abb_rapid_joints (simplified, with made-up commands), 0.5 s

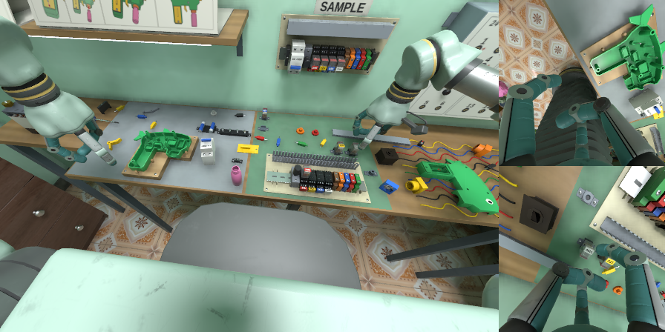R joints 93 50 -88 92 -126 115 95, 527 -308 72, 0 0 -100, 1 100 0, 46, tips 0 26 109, 29 17 147, -29 17 146. L joints 141 80 -123 126 -116 123 2, 324 401 147, 0 0 -100, 100 0 0, 60, tips 0 -28 106, 38 -22 147, -37 -22 146. Torso joints 250. Base. Head 7 55. Camera 97 9 475, 57 7 -82, 12 -99 0
T_ROB_R: MoveAbsJ [92.8,49.6,-87.9,92.4,-126.2,115.1,95.0], v10, fine, tool0;
T_ROB_R: g_MoveTo 45.8;
T_ROB_R: Set_thumb [0.0,26.2,109.3];
T_ROB_R: Set_index [28.7,16.5,146.5];
T_ROB_R: Set_middle [-28.9,16.7,146.3];
T_ROB_L: MoveAbsJ [141.2,80.4,-123.4,126.3,-116.3,123.2,2.3], v10, fine, tool0;
T_ROB_L: g_MoveTo 60.1;
T_ROB_L: Set_thumb [0.0,-27.7,106.2];
T_ROB_L: Set_index [37.8,-21.6,146.6];
T_ROB_L: Set_middle [-36.9,-21.7,146.3];
Set_torso [250.4];
Set_base [0.0,0.0,0.0];
Set_head [7.0,54.6];

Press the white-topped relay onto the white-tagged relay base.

T_ROB_R: MoveAbsJ [88.0,49.8,-87.7,93.1,-127.6,110.8,97.2], v80, fine, tool0;
T_ROB_R: g_MoveTo 45.6;
T_ROB_R: Set_thumb [0.0,26.1,109.1];
T_ROB_R: Set_index [29.0,16.7,146.5];
T_ROB_R: Set_middle [-29.1,16.7,146.2];
T_ROB_L: g_MoveTo 60.3;
T_ROB_L: Set_thumb [0.0,-27.9,105.7];
T_ROB_L: Set_index [37.9,-21.7,146.6];
T_ROB_L: Set_middle [-37.0,-21.8,146.2];
Set_base [0.0,-0.1,0.0];
